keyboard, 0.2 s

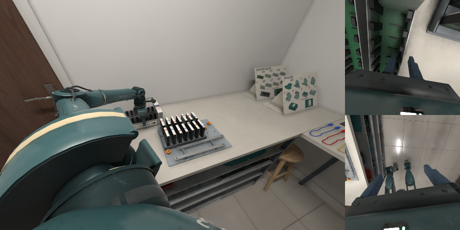R 370 226 29, 0 100 0, 59 0 -81, 110. L -189 482 585, 0 100 0, 34 0 -94, 32. Base. Head 54 36. Camera 539, 0 59 81, 100 0 0

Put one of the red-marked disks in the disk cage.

-
